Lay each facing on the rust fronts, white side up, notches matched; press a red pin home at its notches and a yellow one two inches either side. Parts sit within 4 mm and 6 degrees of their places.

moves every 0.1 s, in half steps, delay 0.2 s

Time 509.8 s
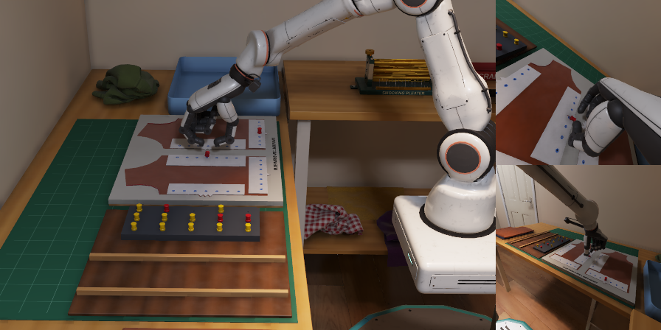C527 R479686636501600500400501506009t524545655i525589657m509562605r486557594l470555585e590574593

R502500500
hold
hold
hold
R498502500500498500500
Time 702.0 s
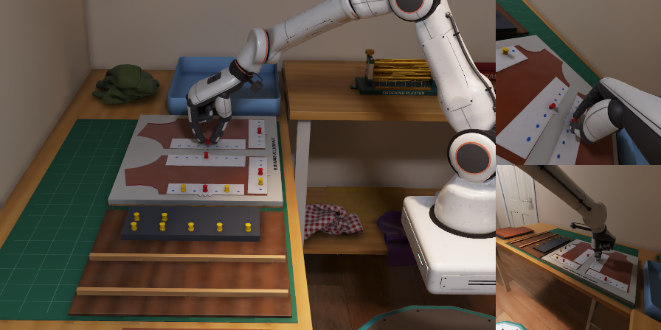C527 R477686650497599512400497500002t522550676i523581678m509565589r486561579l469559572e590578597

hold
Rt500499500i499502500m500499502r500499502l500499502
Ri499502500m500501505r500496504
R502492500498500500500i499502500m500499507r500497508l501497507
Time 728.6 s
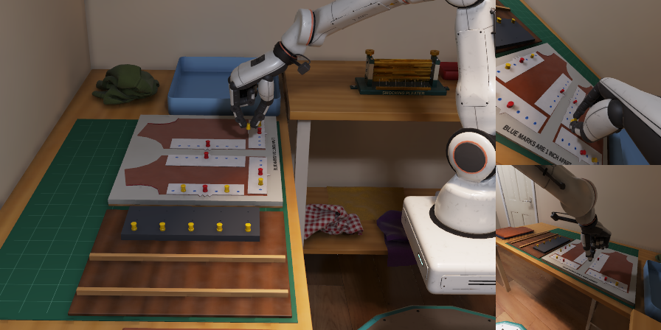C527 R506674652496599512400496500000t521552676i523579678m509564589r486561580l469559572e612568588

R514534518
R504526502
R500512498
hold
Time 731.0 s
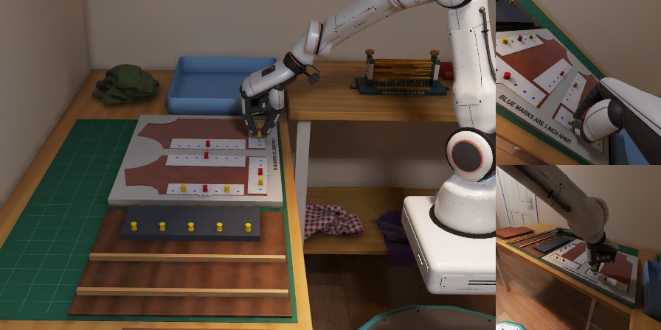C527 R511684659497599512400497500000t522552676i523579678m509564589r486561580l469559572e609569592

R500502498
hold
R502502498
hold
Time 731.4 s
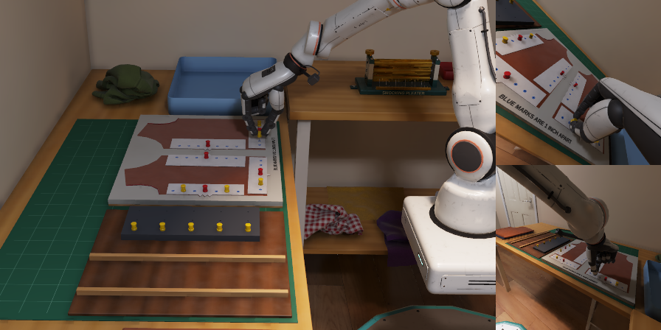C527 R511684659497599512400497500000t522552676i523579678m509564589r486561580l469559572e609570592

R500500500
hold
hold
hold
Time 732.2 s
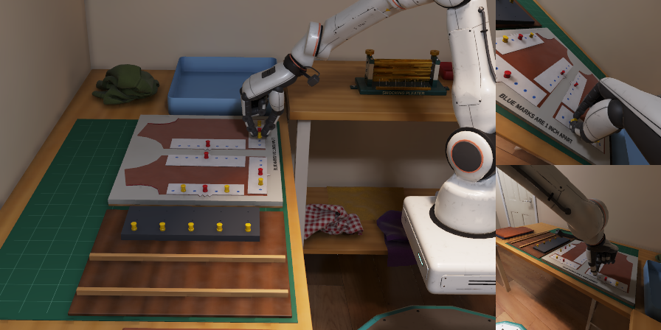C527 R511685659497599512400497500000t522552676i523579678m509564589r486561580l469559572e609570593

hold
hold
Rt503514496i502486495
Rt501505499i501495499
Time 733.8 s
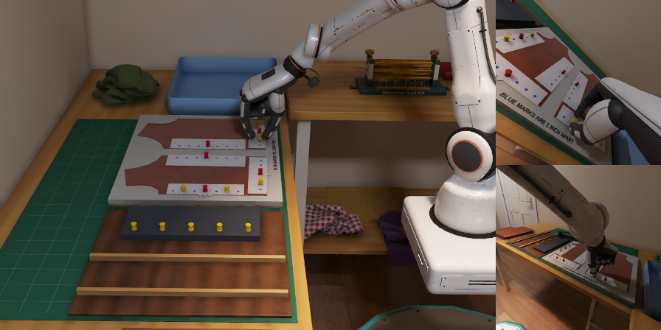C527 R511685659497599510400497499006t521547676i522586678m509562599r486558587l469557578e608570594

R516478504489502489500r500500503l500500502
R519486506487500488500r500500503l500500502
R519496506489500491500m500500503r500500503l501500502
R514506504493500495500m500500503l501500502
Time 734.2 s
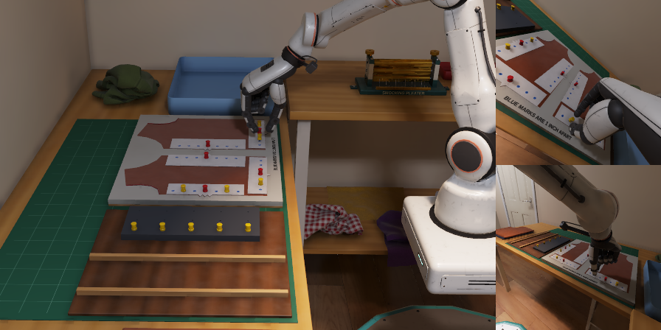C527 R514681659505600502400505500006t521547676i523586678m509562602r486558591l469556582e607571595

R506512499m500500503r500500502l501499501
R500518498m500500502l501499501
R500524498i499501500
R502522498500500498500
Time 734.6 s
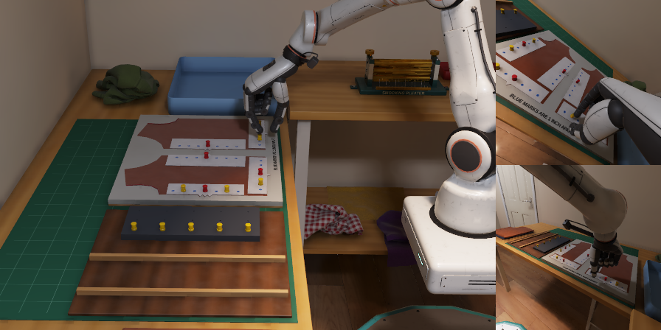C527 R516683660507600499400507500005t521547676i523585678m509562605r486557594l470556584e606571597

Ri499504501
hold
Ri499505502
R504514497i499506502
R503506488
R501494474i498507502
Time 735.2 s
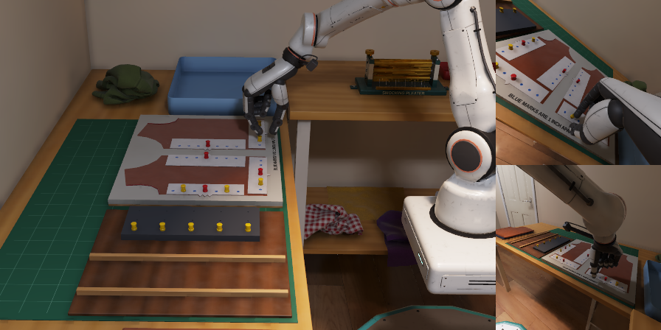C527 R515684660506600499400506500004t521547676i523583677m509562605r486557594l470556585e606571597

R498484449502500498500
R495474429504500502500i500501500
R491472410503500504500i500498499
R490476398503500504500i500497499
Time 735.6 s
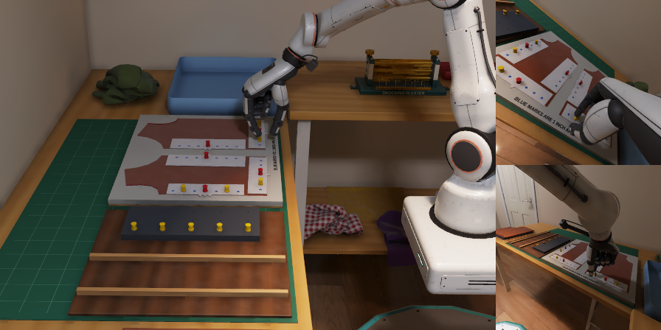C527 R515681652507600500400507500007t521547676i521589679m509562606r486557594l470556585e610569590

R489482392504500502500
R489488392503500504500
R489494390502498504500
R491496390502498502500
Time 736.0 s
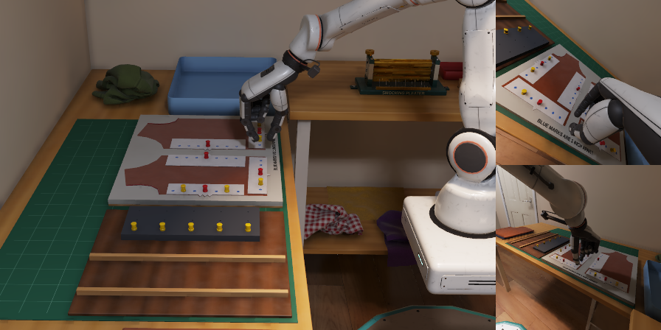C527 R512677631504600504400504501006t521547676i522586678m509562606r486557594l470556585e620566579

R493498392502500502500
R493500392502500504500
R491500394502500504500
R491498394502500504500
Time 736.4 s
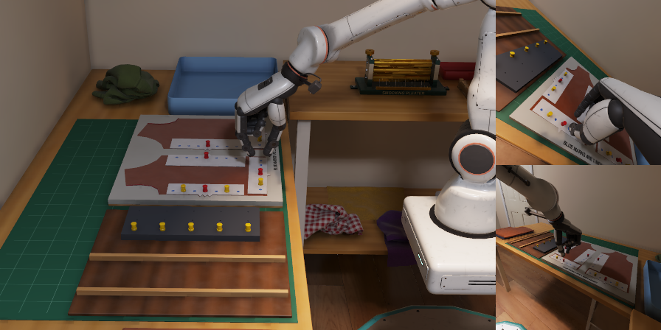C527 R510677607502600507400502500006t521547676i522586678m509562606r486557594l470556585e628565573

R491498392502500504500
R493500394502500502500
R491500396502500502500
R491500396502500502500
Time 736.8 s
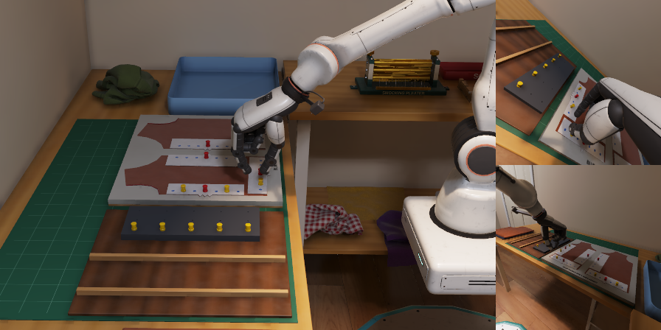C527 R508677584499599510400499500006t521547676i522586678m509562606r486557594l470556585e633565573

R492504398500500502500
R492508398500500504500
R493512406
R494516421
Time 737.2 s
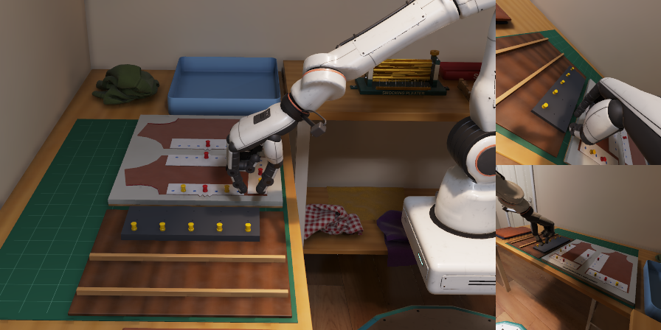C527 R505677562497599513400497500006t521547676i522586678m509562606r486557594l470556585e629565573

R496522451
R498528480
R500520496
R500508500
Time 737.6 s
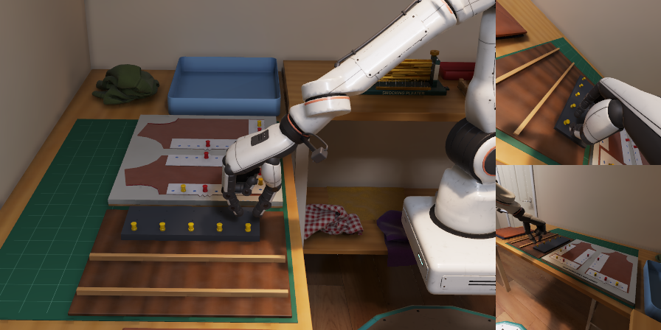C527 R504681547496599513400496500006t521547676i522586678m509562606r486557594l470556585e623565571

hold
hold
hold
R502498502
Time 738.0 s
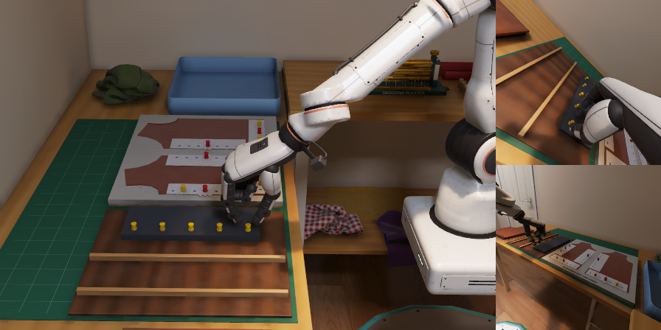C527 R504683546496599513400496500006t521547676i522586678m509562606r486557594l470556585e622565571

R502500502
R502508502
R502514502
R502516502
R502512502500498500500
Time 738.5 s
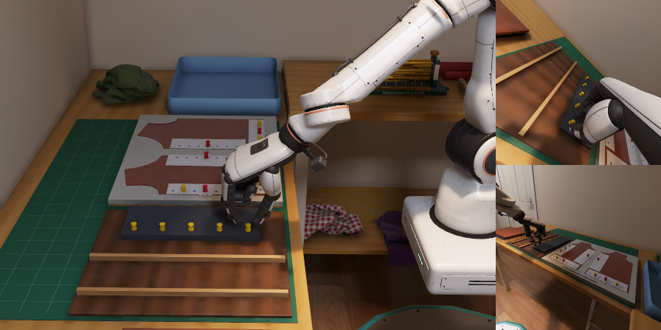C527 R504685547496599512400496500006t521547676i522586678m509562606r486557594l470556585e622565571

hold
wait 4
R500500504
Rt500499501
hold
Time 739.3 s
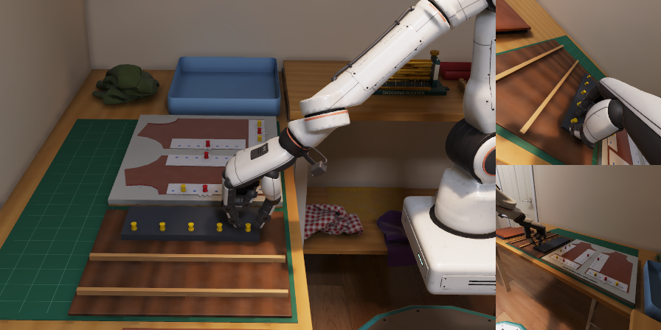C527 R504687547496599512400497499006t521547676i522586678m509562606r486557594l470556585e621566571

hold
hold
R502500500502502500500
R502498500
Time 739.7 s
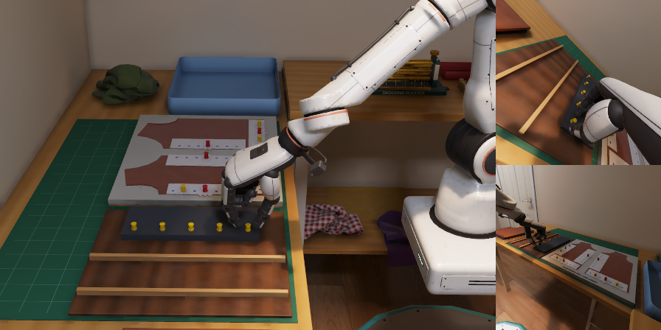C527 R504687547497599512400497499006t521547677i522586678m509562606r486557594l470556585e621566571

R502498500
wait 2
Rt500507499i501495500
hold
Rt500506500i501495500
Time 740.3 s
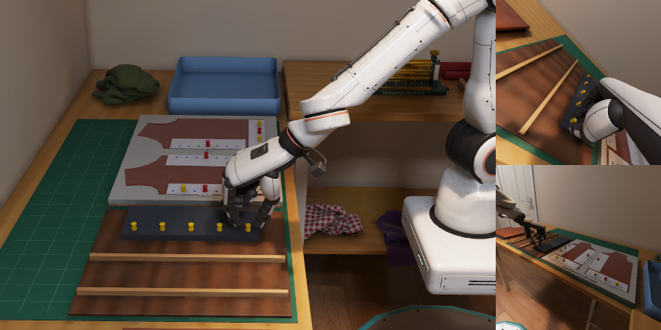C527 R504686547497599513400497500006t521547677i522586678m509562606r486557594l470556585e621566571

Rt500499500i500499500
Rt501506498i501492498m500500498r500500498l500500499
Rt501514495i502485495m500499495r500500496l500500496
Rt502520493i503481492l501500496
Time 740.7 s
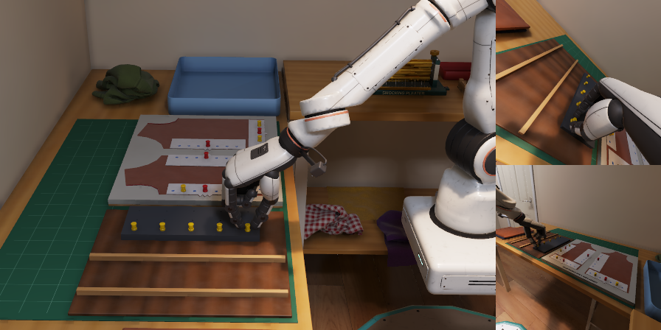C527 R504686547497599513400497500000t521551677i523582679m509562606r486557594l470556585e621566571

Ri503482493m500500495r500500496l501501496
R502490500t502520493i503482493m500500495r500500496l501501496
R502476500r500500496
R497460510t501513496i502487496m500500496r499501496l500501497
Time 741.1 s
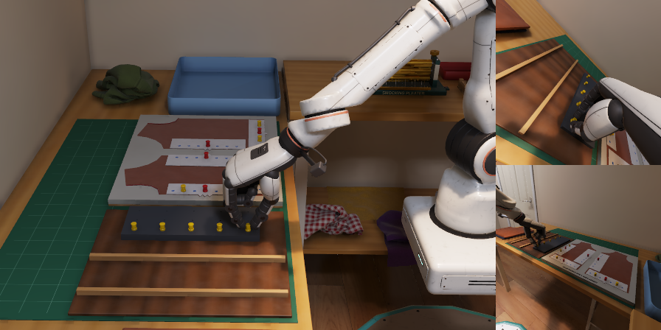C527 R504686547497599513400497500000t521553676i523580678m509562600r486557589l470556580e621566571

R493450523t501508498i501492498m500500496r499501496l500501497
R485452544m500500496r499501496l500501497
R473460569m500500496r500501496l500501497
R465474588t501510497i502491497m500501496l500501497
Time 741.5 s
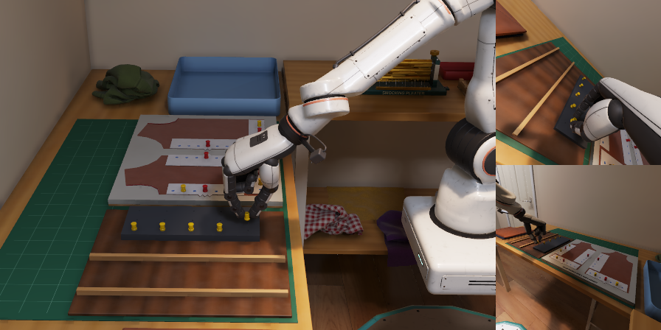C527 R503677550496599513400496500000t521552676i523580678m509562595r486558584l470558576e626565572

R462484596t501512496i502489496r500502498l500501498
R464492596t501514495i502487495m500501497
R464496598t502516495i502485495r499502499
R462496598t502518494i503483494m500501499
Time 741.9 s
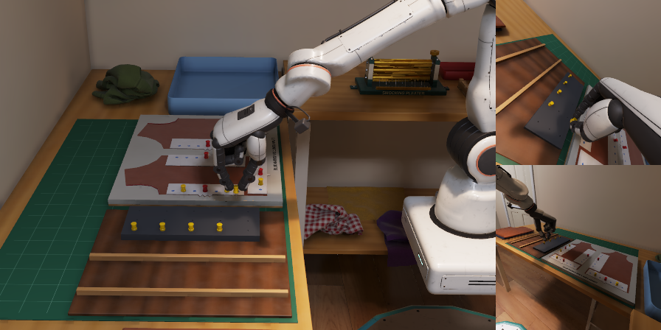C527 R495673569497599512400497500000t521552676i523580678m509563590r486559580l469559573e623565573

R464498598t502519494i503481493
R466500597
R464500598
R464500598
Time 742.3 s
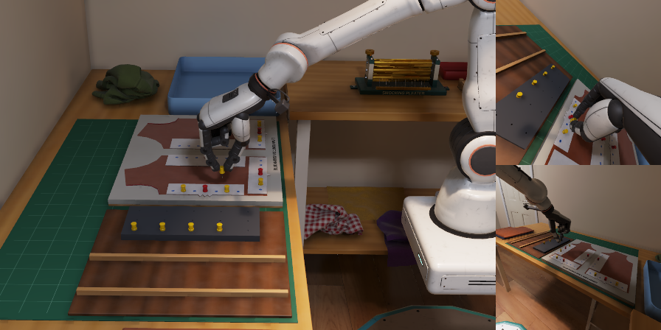C527 R487672590497599512400497500000t521553676i523580678m509564589r485560580l469559572e614566575

R466500595
R464498596
R464498596
R464500596
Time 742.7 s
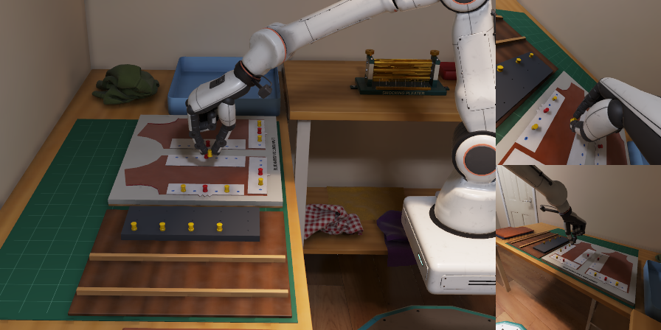C527 R479672611497599512400497500000t521553676i523580678m509564589r485560580l469559572e603569581

R464502594
R464504594500500502500
R467510593
R470518581502500502500
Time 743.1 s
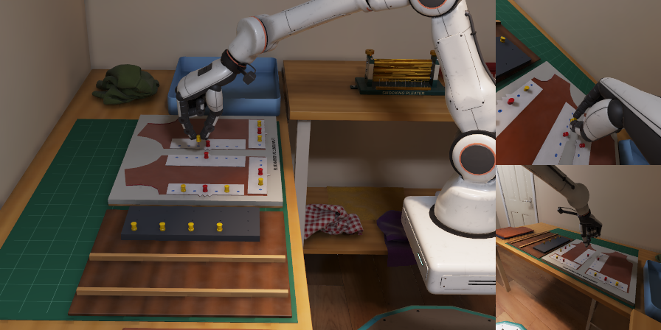C527 R471673633497599512400497500000t521553676i523580678m509564589r485560580l469559572e592575591

R476524566
R485530544
R494532517
R500524500
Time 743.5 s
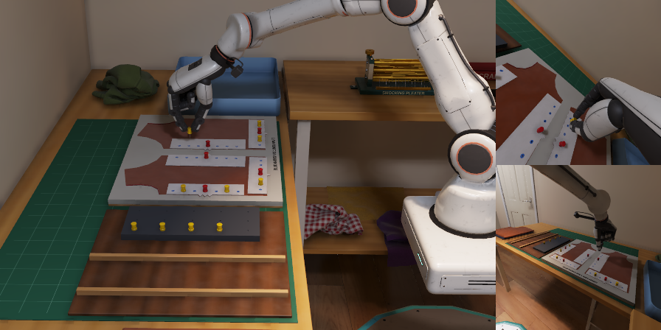C527 R464678650497599512400497500000t521553676i523580678m509564589r485560580l469559572e584582599

Rt502516495i503484494r500501499
R502500496t501510497i502490496
Rt501508498i501492497
hold
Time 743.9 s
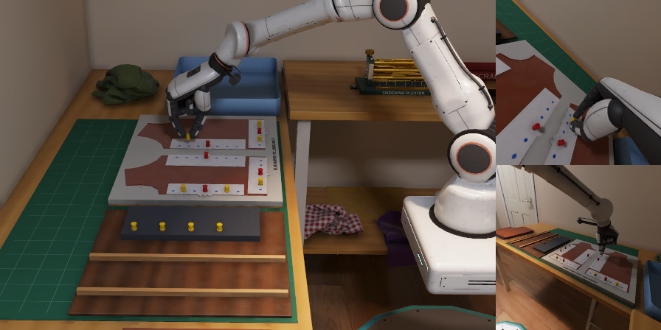C527 R464682651497599512400497500000t521553676i523580678m509564589r485561580l469559572e583582599

hold
hold
R502496496
hold
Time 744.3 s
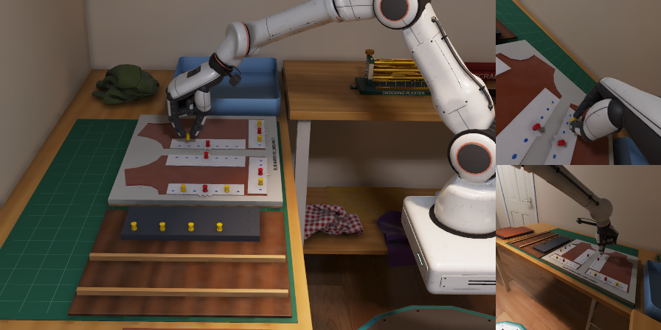C527 R464682650497599512400497500000t521552677i523581678m509564589r486561579l469559572e583582599

hold
hold
R504502500
R504506500
R504506500
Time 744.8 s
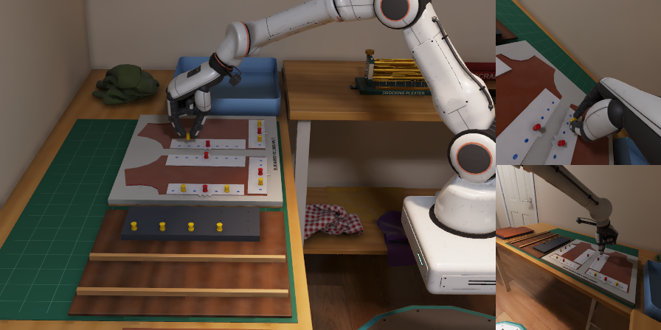C527 R464682650497599512400497500000t521552677i523581678m509564589r486561579l469559572e583582599

R502504500
hold
hold
hold
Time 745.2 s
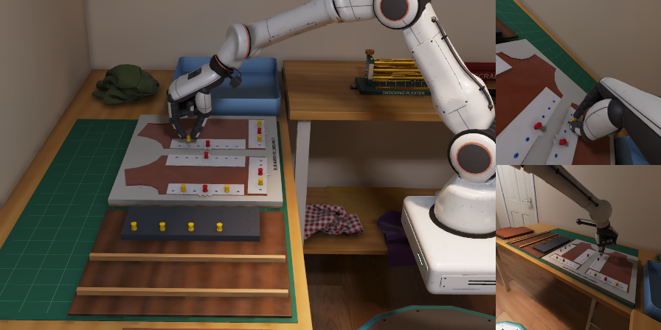C527 R464683650497599512400497500000t521552677i523581678m509564589r486561579l469559572e583582599

hold
R502500498
hold
R502500500
R502500500
R502502500
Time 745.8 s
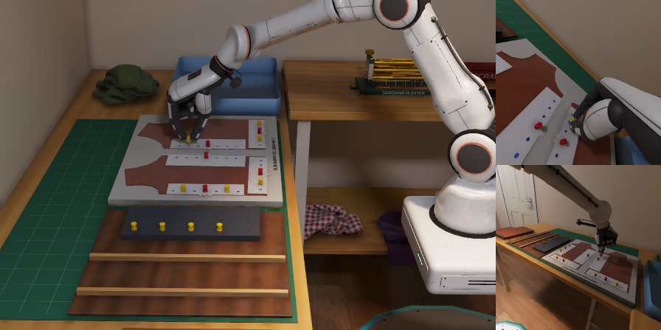C527 R464684650497599512400497500000t521552677i523581678m509564589r486561579l469559572e583582599

hold
R502500500
R502500498
hold
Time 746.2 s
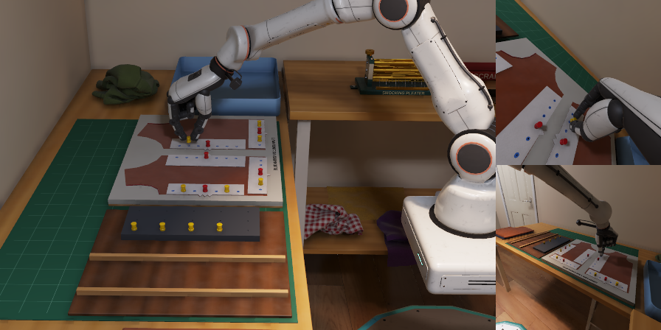C527 R464684651497599512400497500000t521552677i523581678m509564589r486561579l469559572e583582600

hold
hold
R502500500
R502504500
R500506500
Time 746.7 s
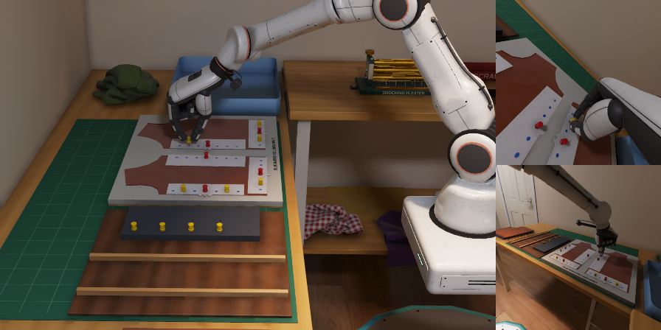C527 R464684650497599512400497500000t521552677i523581678m509564589r486561579l469559572e583582600

R500506500t501510497
R502504498t501509497i501492498
Rt501510497i501491498
Rt502511496i502489496
